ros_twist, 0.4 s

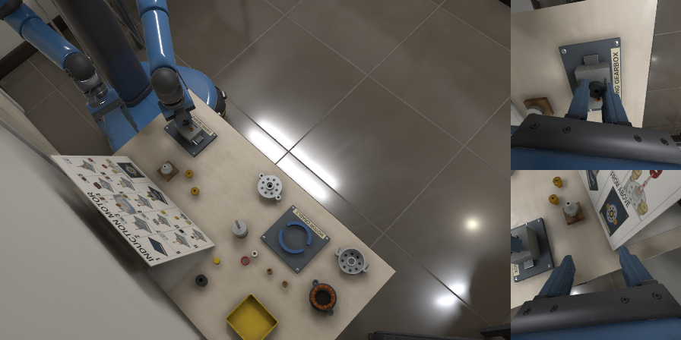R 396 -250 893, 65 -17 -74, -25 -97 0, 70. L 507 -96 865, 1 0 -100, 37 93 1, 23. Base. Camera 1221 -384 2146, -31 22 -92, 74 67 -9

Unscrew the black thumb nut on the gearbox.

right_twist: {linear: {x: 0.000, y: 0.000, z: 0.000}, angular: {x: 0.00, y: 0.00, z: 0.00}}
right_gripper: {position: 0.070}
left_twist: {linear: {x: 0.001, y: 0.000, z: 0.000}, angular: {x: -0.01, y: 0.00, z: 2.23}}
left_gripper: {position: 0.015}
cmd_vel: {linear: {x: 0.000, y: 0.000}, angular: {z: 0.000}}
